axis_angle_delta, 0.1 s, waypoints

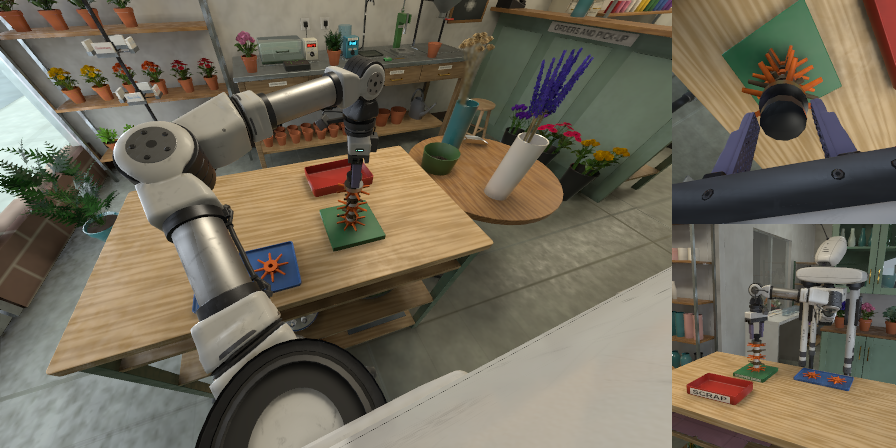R 683 -250 201, 0 1 -100, 93 -37 -1, 52. Base. Camera 243 -28 560, 62 -24 -75, -36 -93 0

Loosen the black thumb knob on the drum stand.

position: 0.1 0.0 -0.1; rotation: 0.00 0.00 -1.00 50.8
base: 0.0 0.0 0.0
